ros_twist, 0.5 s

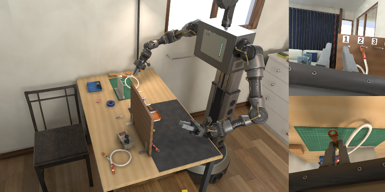R 443 -548 878, 56 5 -83, -15 99 -5, 9. L 607 335 1042, 87 -27 42, -23 -96 -14, 26. Base. Camera 1319 1087 1924, -43 -70 -57, -87 50 3

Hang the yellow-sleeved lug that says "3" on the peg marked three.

right_twist: {linear: {x: 0.025, y: 0.049, z: 0.162}, angular: {x: -0.48, y: -0.73, z: 0.14}}
right_gripper: {position: 0.000}
left_twist: {linear: {x: 0.000, y: 0.000, z: 0.000}, angular: {x: 0.00, y: 0.00, z: 0.00}}
left_gripper: {position: 0.026}
cmd_vel: {linear: {x: 0.000, y: 0.000}, angular: {z: 0.000}}
